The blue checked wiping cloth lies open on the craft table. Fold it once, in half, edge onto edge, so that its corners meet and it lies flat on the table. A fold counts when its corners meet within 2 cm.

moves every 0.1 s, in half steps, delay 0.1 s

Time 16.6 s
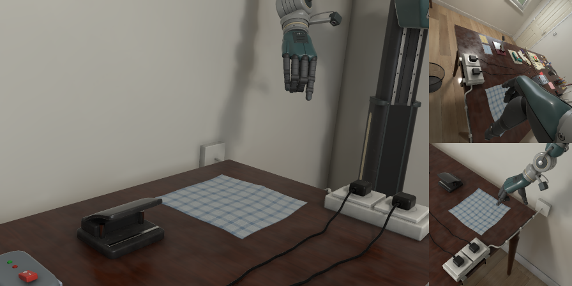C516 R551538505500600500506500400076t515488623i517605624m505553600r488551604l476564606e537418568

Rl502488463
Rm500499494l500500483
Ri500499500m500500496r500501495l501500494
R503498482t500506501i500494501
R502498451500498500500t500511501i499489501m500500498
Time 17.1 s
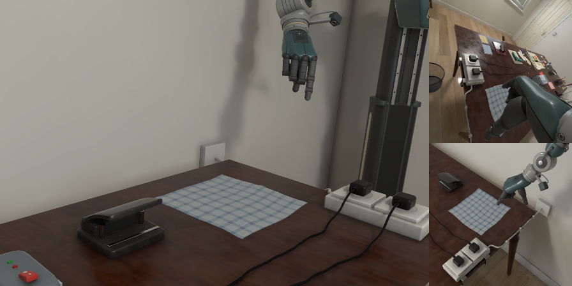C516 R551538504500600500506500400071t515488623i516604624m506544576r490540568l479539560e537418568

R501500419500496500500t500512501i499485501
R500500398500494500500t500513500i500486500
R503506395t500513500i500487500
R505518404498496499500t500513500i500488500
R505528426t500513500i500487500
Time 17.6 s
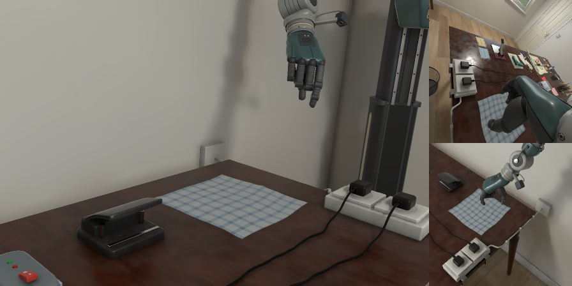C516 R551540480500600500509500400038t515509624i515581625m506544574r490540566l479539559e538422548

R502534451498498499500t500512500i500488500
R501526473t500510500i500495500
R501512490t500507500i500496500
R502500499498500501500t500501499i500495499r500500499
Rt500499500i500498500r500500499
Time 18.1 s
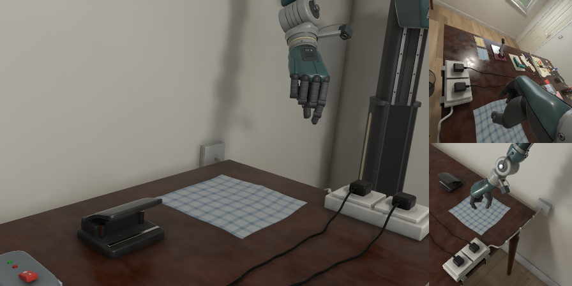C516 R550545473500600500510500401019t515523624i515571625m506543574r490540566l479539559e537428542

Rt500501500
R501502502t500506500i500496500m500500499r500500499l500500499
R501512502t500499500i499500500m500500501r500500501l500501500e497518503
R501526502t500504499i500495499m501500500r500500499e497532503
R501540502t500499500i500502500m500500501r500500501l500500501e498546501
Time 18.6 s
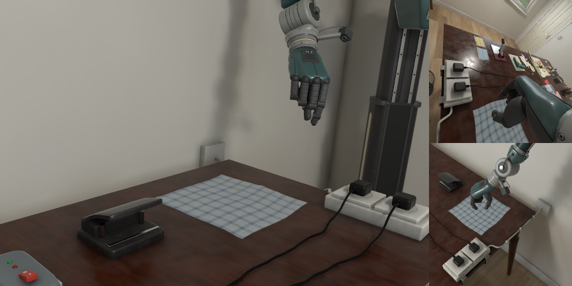C516 R550548473500600499510499401017t515524624i515568625m506543574r490540566l479540559e537431542

R501548502e496554501
R503552503e496558501
R503550503e495556503
R502544501e497552503
R502544501e497552503
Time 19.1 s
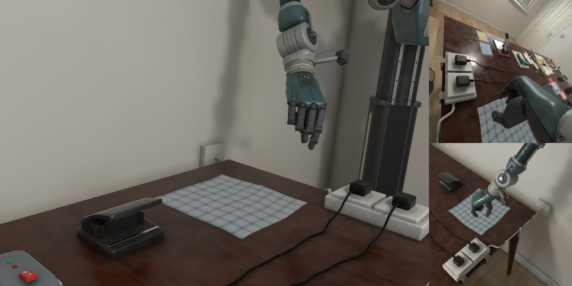C516 R550561473500600499510499401017t515524624i515569625m506543574r490540566l478539560e537444542

R502542501e497550503
R503542503e497548503
R501540502e497546503
R501540502e497546503
R501538502e497546503
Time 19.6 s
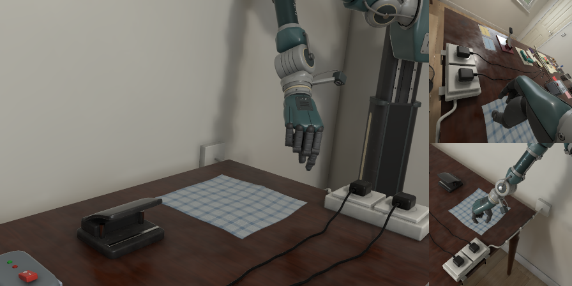C516 R550572473500600499510499401017t515524624i515569625m506543574r490540566l478539560e537453542

R504538501e497544503
R504538501e498544501
R501536502e499542502
R501528502e500536506
R501514502e500524506
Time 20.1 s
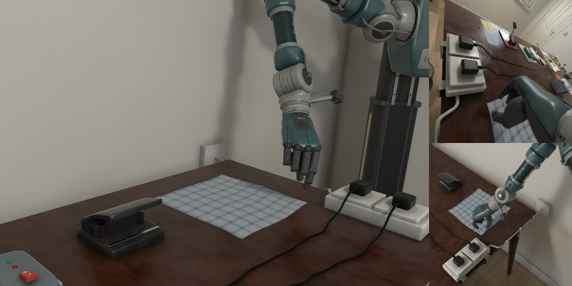C516 R550582473500600499510499401017t515524624i515569625m506543574r490540566l478539560e537464542

Re499510504
hold
hold
hold
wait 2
Re490512512
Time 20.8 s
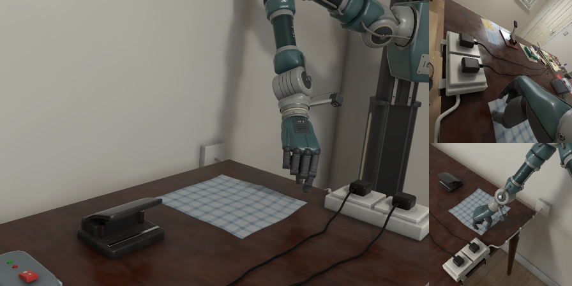C516 R550583473500600499510499401017t515524624i515569625m506543574r490540566l478539560e537466542

R504498501
R504498501498500499500e489516516
R502498501e488518519
Re489518518
hold
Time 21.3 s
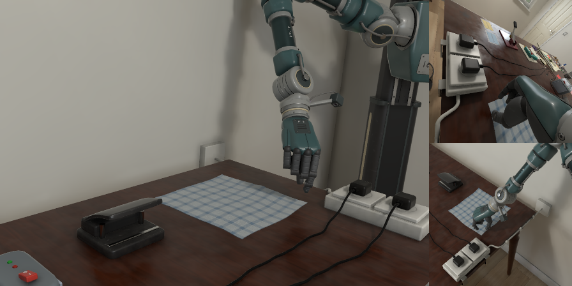C516 R550583473500600499510499400017t515524624i515569625m506543574r490540566l478539560e535469546

R502498501e490516514
R502496499498500499500e488520519
Re488520519
R499498502
Re491518516
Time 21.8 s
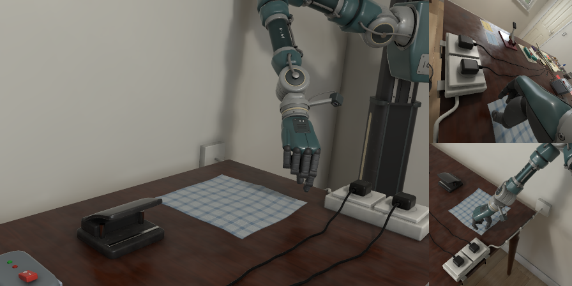C516 R550583472500600499510499400017t515524624i515569625m506543574r490540566l478539560e533472549

R500498500499500502500
R499498502498500501500e486530525
Re485532529
R499498502e487534532
R499498502e490532528
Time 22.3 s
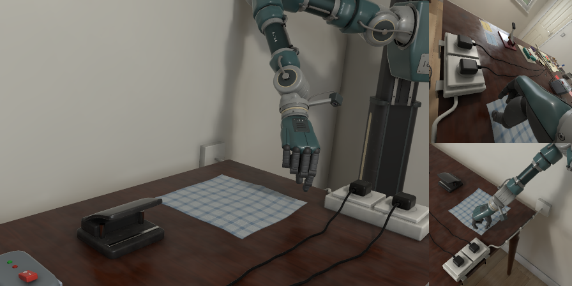C516 R550583472500600499510499401017t515524624i515569625m506543574r490540566l478539560e530477555

R499498504e490536526
R499498504499502502500e491532524
Re493530525
R501500504
Re498512506
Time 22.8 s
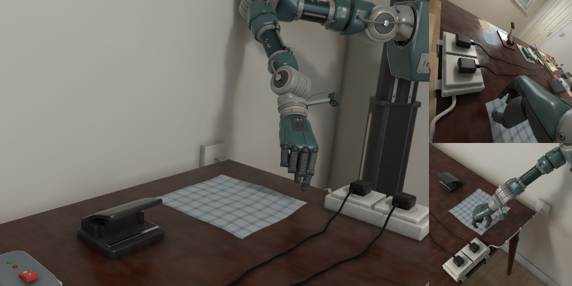C516 R550583472500600499510499401017t515524624i515569625m506543574r490540566l478539560e528485562

hold
hold
hold
R499522498
R495542494500498500500
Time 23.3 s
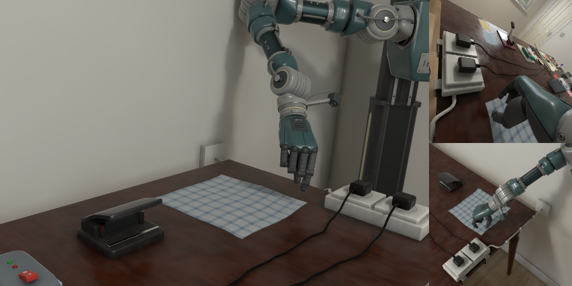C516 R550583473500600499510499401017t515524624i515569625m506543574r490540566l478539560e528487563

R497550497
R498538499
R503520503
R503506503
Rt501502500i500498500r500500499
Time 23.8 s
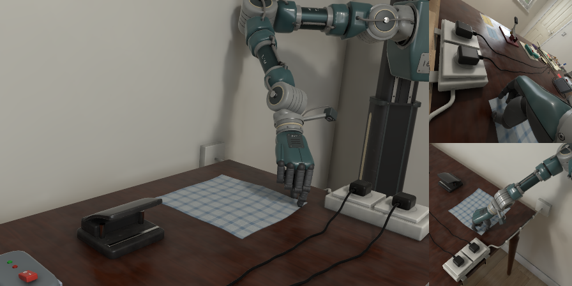C516 R549591471500600499511499401017t515524624i515569625m506543574r490540566l478539560e527494561

Rt501507499i500493499m500500498r500500498l501500498
Rt501511498i501489498m500500497r500500497l501500497
Rt501511498m500500497r500500497
R501504502498502499500t501509498i501493498m500500497r500500497l501500497
Rt501506499i500496499m500500497r500500497
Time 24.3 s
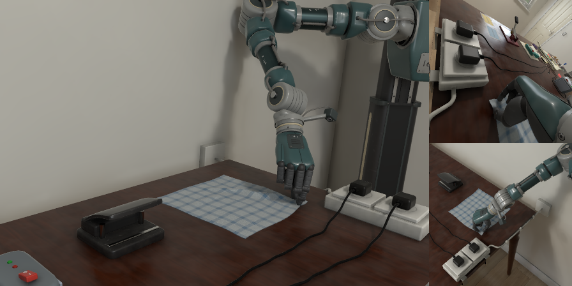C516 R549592472500600499511499401003t515534622i516559623m506543571r490540563l479539557e527495561

R503502503500502500500i500497499m500500497r500500497l501500498
R504502501500502500500t501503500i500497500m500500497r500500497l500500498
R504502501500502500500i500497500m500500497l500500498
R501502502500504500500t500503500m500500497r500501497l500500498
Ri500497499m500500497l500501498
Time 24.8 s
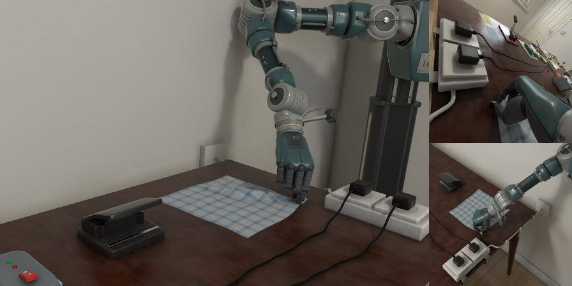C516 R549592471500600499509499400000t516539621i517555623m506543567r490540559l479539554e527495561

Rt500504500i500497499
R501498502500502500500m500501498r500501499l500501499
R497484495500506500500i501496499l500501499
R493468488500510500500t501504499m500501499r499501499
R489456482500520500500i501495499m500501499r499501499l500501499
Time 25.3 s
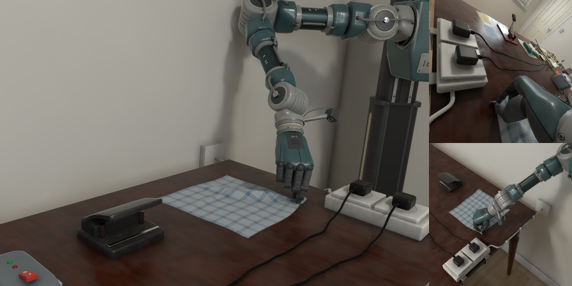C516 R549591471500600499506499400000t516540622i517555623m506544563r490541557l478541552e527494561

R485456481500530500500
R482458476500536500500t500505499r500502499
R479462473500536500500i500495498
R477466471500536500500
R475468470500538500500t501506498i501494498
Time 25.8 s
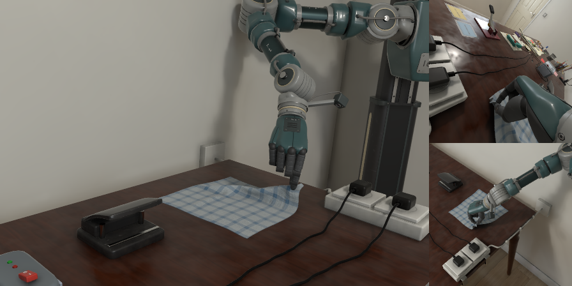C516 R544581465500600500481500402000t516540623i517554624m506545562r490543556l478542551e528494561

R476472468500538500500
R475474466500538500500
R471478463499536502500
R473482465499534502500
R483490480500522500500
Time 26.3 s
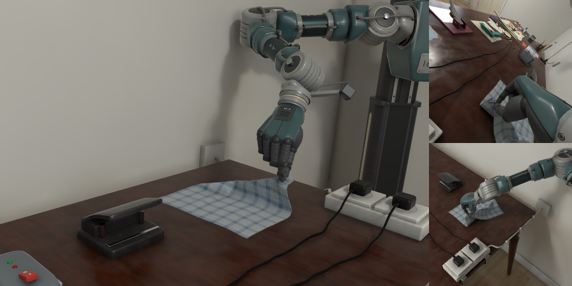C516 R537574456500600500450500414000t516540623i517554624m506545562r490543556l478542551e528504556

R495494494
hold
hold
hold
hold
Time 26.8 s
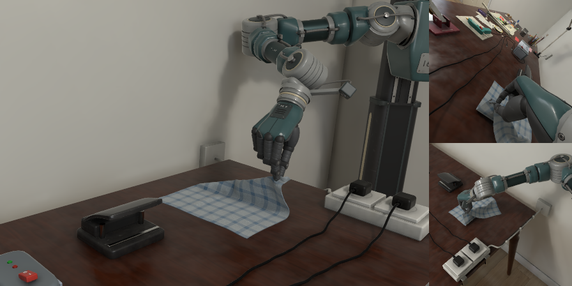C516 R535573453500600500442500419000t516540623i517554624m506545562r490543556l478542551e529508554

R503498503
hold
R503498503
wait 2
R489504482500514500500
R474508461498530499500
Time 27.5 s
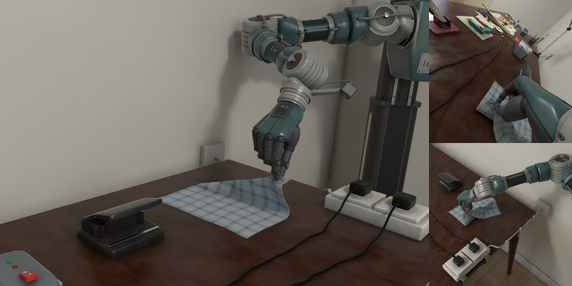C516 R535573453500600500441500419000t516540623i517554624m506545562r490543556l478542551e529508554

R467516449498536499500
R466522451500538500500
R470532458500538500500
R471538463500538500500
R474546468499538502500t500506498
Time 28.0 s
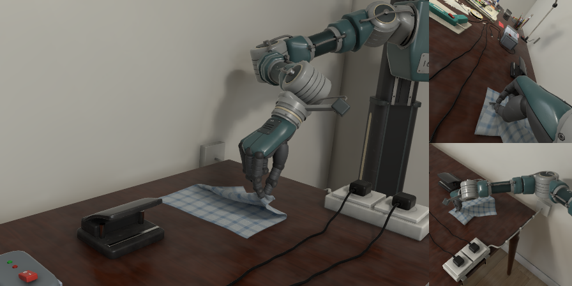C516 R527579440501600500419501442000t516540623i517554624m506545562r490543556l478542551e537523541

R479550471499536502500
R485546479499524502500
R491534489
R495518496499504502500t500501499i500498499m500500502r500499502l500499501
Rt500493501i499507501m500497505r500497506l501498506
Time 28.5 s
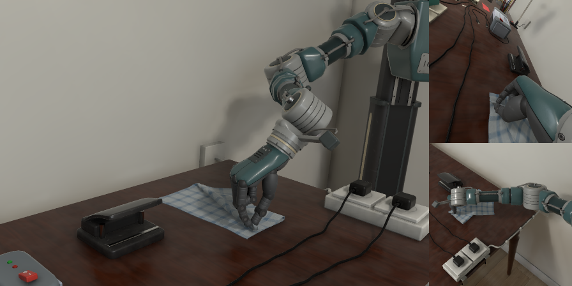C516 R522590434500600500408500460000t516540623i517554624m506545562r490543556l478542551e546532529

Rt499487502i498512502m500498511r500497508l501498505
R501498502t499487502i498513502r500498507
Ri499508501l500500502
Rr500500502
Rm500501501r500500502l500500502
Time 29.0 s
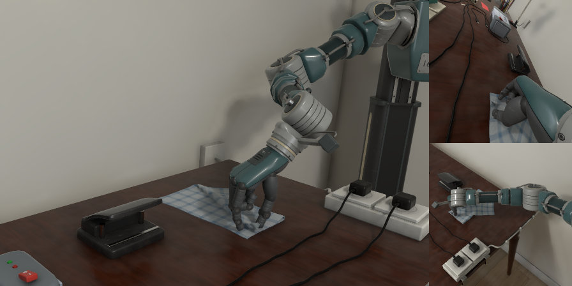C516 R522591434500600500408500461013t515527625i515567626m507543574r490540565l478539557e547532528

hold
Rl500500502
hold
hold
Rl501500501
hold
R501496502
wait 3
R501470511t500498500i500501500
R501444525
R497436555498498499500t500496500i500504500e449460554
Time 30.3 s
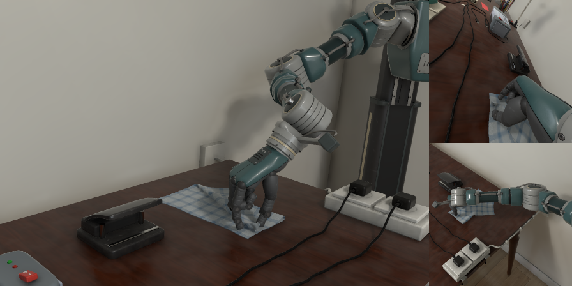C516 R522589435500600501408500461015t515526625i515568626m507544574r490540566l479539560e546532529

R494450586500494500500
R490462605500494500500
R493474610501492498500
R494488613501492498500
R496498613501492498500
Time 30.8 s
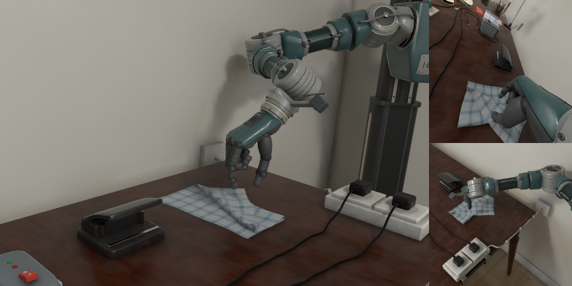C516 R519577456499600499410499457021t515522625i515572626m507544574r490540566l479539560e532516550

R496506607501492498500
R494512598502492499500
R495514582502494499500
R497514562
R498508535501498498500
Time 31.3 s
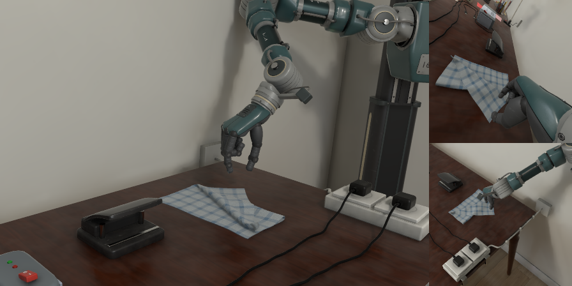C516 R517579481499600500412499452021t515522625i515572626m507544574r490540566l479539560e528483563

hold
hold
hold
hold
R502508492500486500500
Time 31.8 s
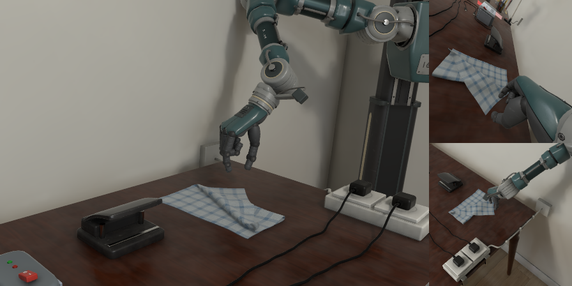C516 R517580486500600500413500451021t515522625i515572626m507544574r490540566l479539560e529479563

R504518485500470500500
R503524482502464501500
R502526486502464501500
R503528490500466500500
R503532497500468500500
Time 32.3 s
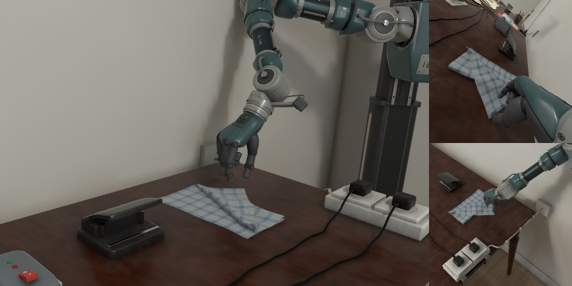C516 R517586482501600501428501430021t515522625i515572626m507544574r490540566l479539560e529482563

R502532501
R501528502498494499500
R504518501
hold
Ri500501500
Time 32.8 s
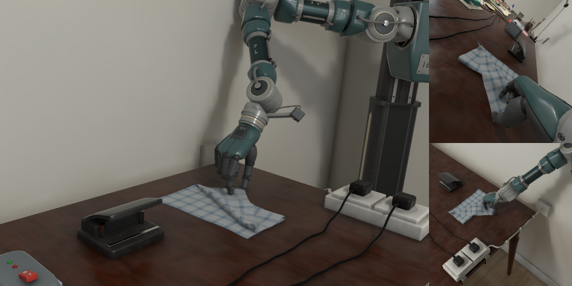C516 R517591481501600500437501422021t514522625i515571626m507544574r490540566l479539560e528486562

R501506502t501499500
Rt501502500i500499500
Rt501507499i500495499m500500499r500500499l500500499
R501506502502502501500t501511498i501491498m500500497r500500497l500500497
Rt501514497i501488497
R502504501502504501500m500500497r500500497
Rm500500497r500500497l501500498
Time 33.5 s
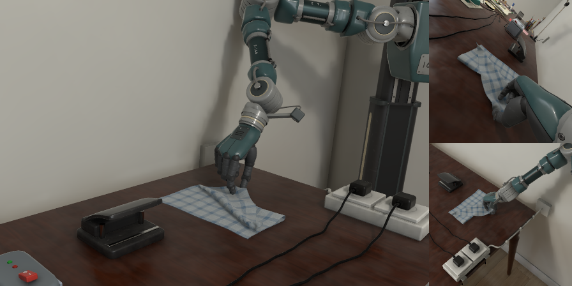C516 R517592481501600501436502423009t515529623i516563624m507544572r490540564l479539557e528486562

R502502501501504498500t500504500i500497500m500500497r500500497l501501498
Rt500503500m500500497r500500497l501501498
Rt500503500i500497500m500500497r500500497l500500498
R503502503500502500500t501504500i501496500m500500497l500500498
R503502503502504499500m500500497r500501497l500500498
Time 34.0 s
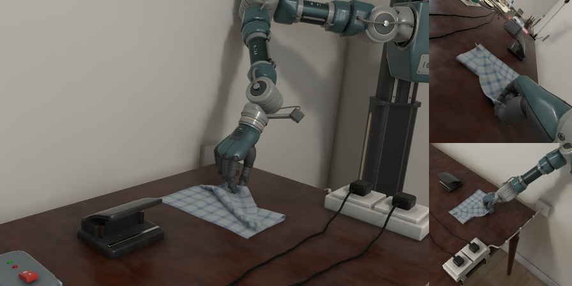C516 R517592481502600502435503424000t516537622i516558623m507544567r490540560l479540554e528487562

R503502503502504499500t500504499i500497499m500500497l500501498
R502498501501504498500t500504499i500496499m500501498
R500482500500506500500m500501498r499501499l500501499
R493460496500510500500l500501499
R484444489499518502500t500504499r500501499
